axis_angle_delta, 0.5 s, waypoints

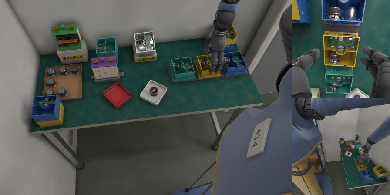R 197 -696 89, 0 -1 -100, -39 92 0, 112, tips 0 -68 177, 15 66 178, -15 66 178. Base. Camera 286 126 980, 15 -50 -85, -96 -27 -1

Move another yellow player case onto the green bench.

position: 0.1 0.0 0.7; rotation: -0.12 -0.30 0.95 0.6; gripper: 11.3; thumb: 0.0 0.0 0.0; index: 0.0 0.0 0.0; middle: 0.0 0.1 0.0
base: 0.0 0.0 0.0
